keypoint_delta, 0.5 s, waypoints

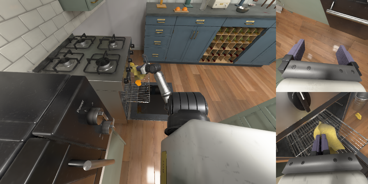R 3 542 644, -72 45 52, 59 0 81, 3. L 48 438 -708, -45 79 -41, -18 37 91, 94. Base. Head -80 54. Camera 1306, 0 81 58, 100 0 0

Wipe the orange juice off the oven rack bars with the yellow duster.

R470590534544562485541562477 L500500500 B500500500
